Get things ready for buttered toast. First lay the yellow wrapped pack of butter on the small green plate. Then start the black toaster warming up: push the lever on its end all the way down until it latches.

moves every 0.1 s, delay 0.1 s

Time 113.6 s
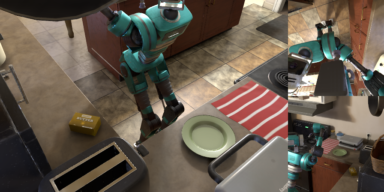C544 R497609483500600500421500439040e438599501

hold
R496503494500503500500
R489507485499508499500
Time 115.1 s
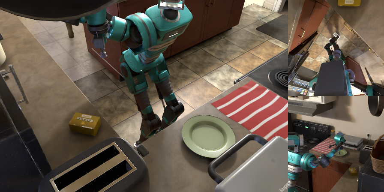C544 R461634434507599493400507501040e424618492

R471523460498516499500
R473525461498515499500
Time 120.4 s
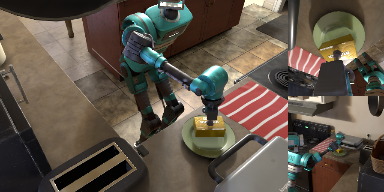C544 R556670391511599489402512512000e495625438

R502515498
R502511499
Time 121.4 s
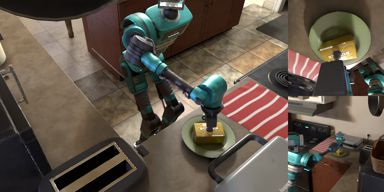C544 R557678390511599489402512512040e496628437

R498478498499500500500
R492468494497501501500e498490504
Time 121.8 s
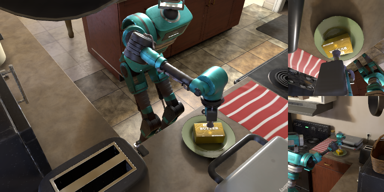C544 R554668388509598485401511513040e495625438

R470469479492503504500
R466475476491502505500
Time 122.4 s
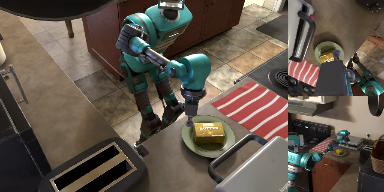C544 R531650372498594466402504517040e489619441

R463481475490503505500
R463482474491502505500
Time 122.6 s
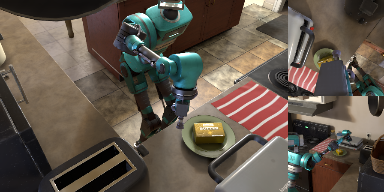C544 R523646367494591460402502519040e487618442

R463483473491502505500
R464490473491503505500
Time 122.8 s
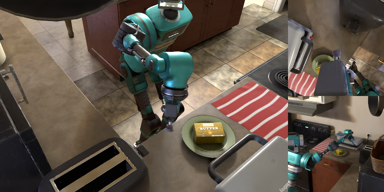C544 R515642361490588454402500520040e486618442

R466498475491503504500
R473504480492502504500
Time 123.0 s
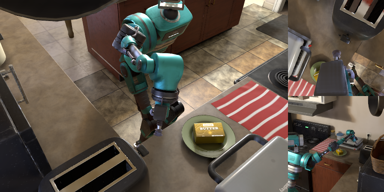C544 R507640355486584448403498522040e486620441

R482505486493502503500
R492503494495501502500
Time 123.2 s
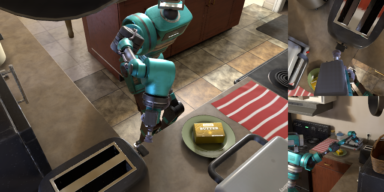C544 R501641351483581444403497524040e485621440

hold
R500500500
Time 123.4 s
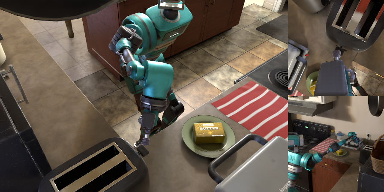C544 R500642350482579441403496525040e483621440

hold
R501502500
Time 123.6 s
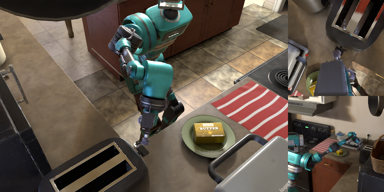C544 R500642350482579441403496525040e483621440

R500510500
R500519500
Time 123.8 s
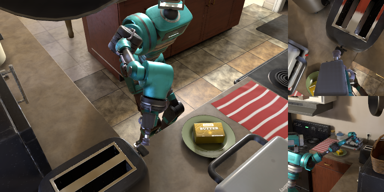C544 R500643350482579441403496525040e483621440

R500524500
R500525500
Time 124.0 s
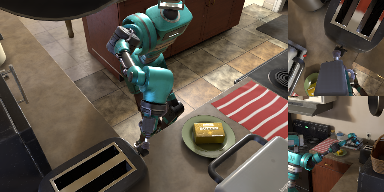C544 R500648350482579441403496525040e481622440

R500526500e491509497
R500526500
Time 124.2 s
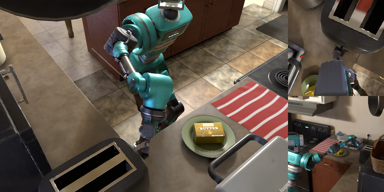C544 R500653350482579441403496525040e479623440

R499526500
R499526500
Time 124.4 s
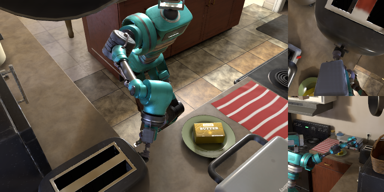C544 R500659350482579441403496525040e477625439

R499524500
R500520499
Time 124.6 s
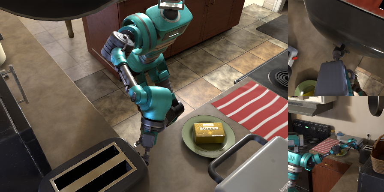C544 R500664350482579441403496525040e476626439

R500511499
hold
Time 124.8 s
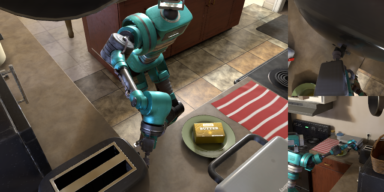C544 R500668350482579441403496525040e475627438

hold
hold
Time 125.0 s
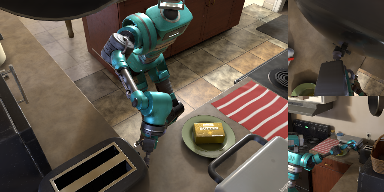C544 R501668350482579441403496525040e475628438

R501495506
R505487513
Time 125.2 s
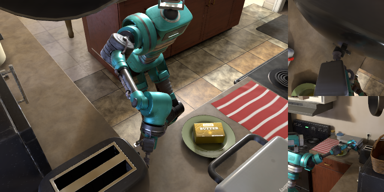C544 R500668350482579441403496525040e475628438

R509479519
R512471524
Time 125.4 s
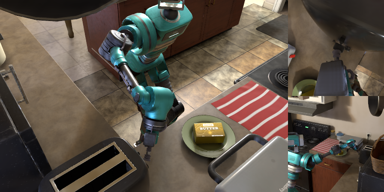C544 R502664354482579441403496525040e474625440

R513468527
R513468528
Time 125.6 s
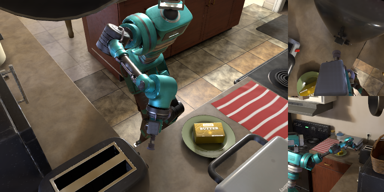C544 R505658360482579441403496524040e472620442

R512469527
R511472525
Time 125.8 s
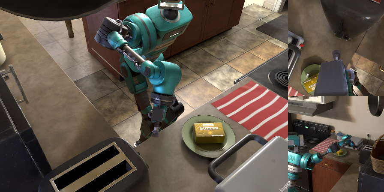C544 R507651366482579441403496525040e471616446

R509479519e499490507
R507486512e499495504
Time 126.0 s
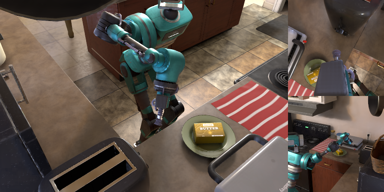C544 R510645371482579441403496524040e470612448

R503493506
hold
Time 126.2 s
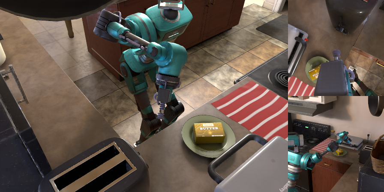C544 R511642373482579441403497525040e470611449

R500500500
hold
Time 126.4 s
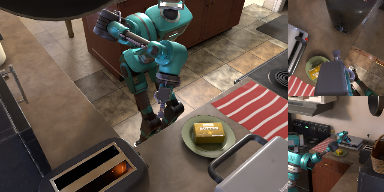C544 R511642374482579441403496525040e469610450

hold
hold
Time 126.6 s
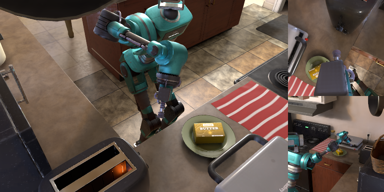C544 R511642374482579441403496525040e470610450

hold
hold
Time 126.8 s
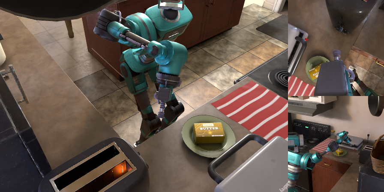C544 R511642374482579441403496525040e470610450

hold
hold
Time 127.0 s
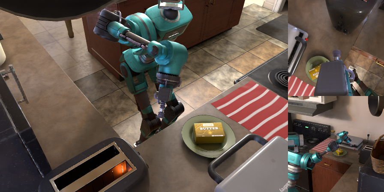C544 R511642374482579441403496525040e470610450

done
